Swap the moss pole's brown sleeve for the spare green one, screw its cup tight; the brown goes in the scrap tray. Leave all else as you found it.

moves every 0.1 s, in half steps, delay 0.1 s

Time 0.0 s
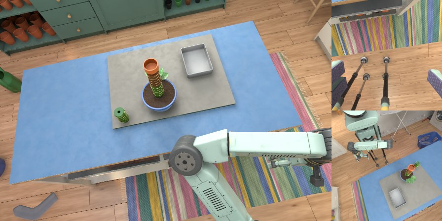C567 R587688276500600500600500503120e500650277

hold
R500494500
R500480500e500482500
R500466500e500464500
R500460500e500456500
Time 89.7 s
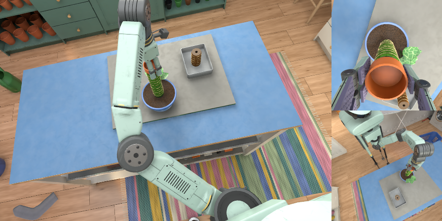C567 R470653358500600500466500594052e464633278

R500500500500610500500e500500500
R500500500500598500500
R500500500500582500500e500500498
R500500500500568500500
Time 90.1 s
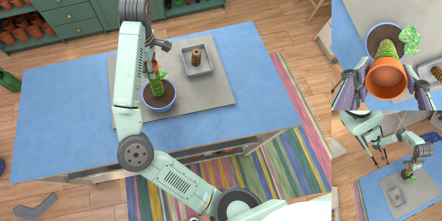C567 R470653358500600500535500594052e464634278

R500500500500556500500e500498498
R500500500500546500500
R500500500500536500500
R500500500500528500500
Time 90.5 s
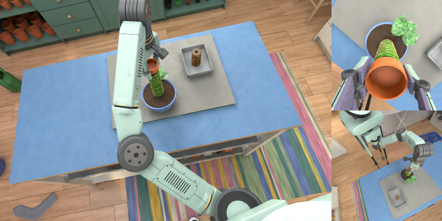C567 R470653358500600500564500577052e464634278

R500500500500522500500e501496496
R500500500500516500500
R500500500500496500500e500502502
hold
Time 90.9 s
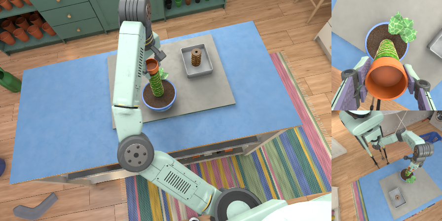C567 R470653358500600500570500571052e464633278

hold
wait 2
R500500500500498500512
hold
hold
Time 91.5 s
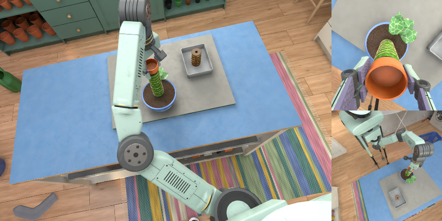C567 R470653358500600500569500573054e464634278

hold
R503500497500498500540
R516500485500500500540
R531500472500500500540
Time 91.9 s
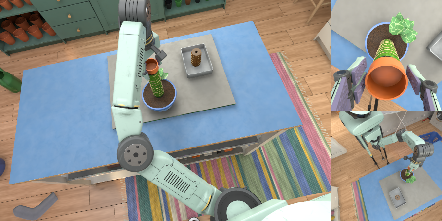C567 R470653358500600500568500574070e463634277

R549498454500500500540
R561498440500500500538e484488451
R567496431e485486447
R567496429e487488450
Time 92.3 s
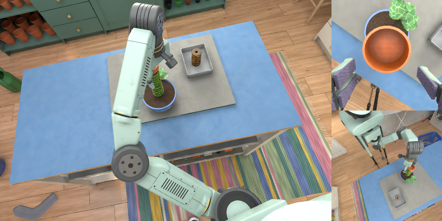C567 R481653347499600500568500573104e460632268

R563496430
R558496433
R545496444
R530496466
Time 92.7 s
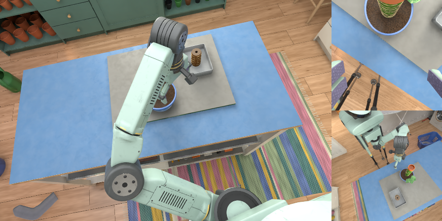C567 R493652333499600501568500573120e458630259

R514498483
R505500495
hold
hold
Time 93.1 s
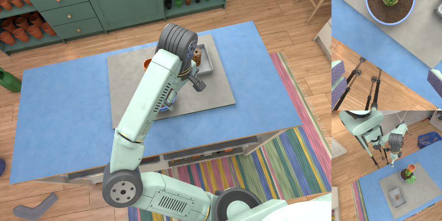C567 R496652330500600500568500573120e458630258

hold
hold
hold
hold
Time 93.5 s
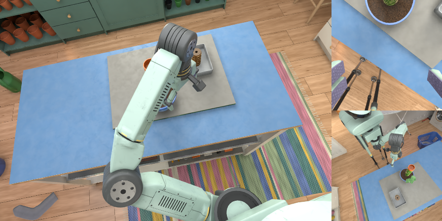C567 R496652330500600500568500573120e458630258

hold
hold
hold
hold
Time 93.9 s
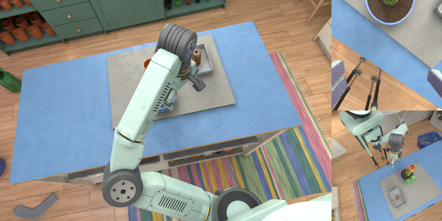C567 R496652330500600500568500573120e458630258

done
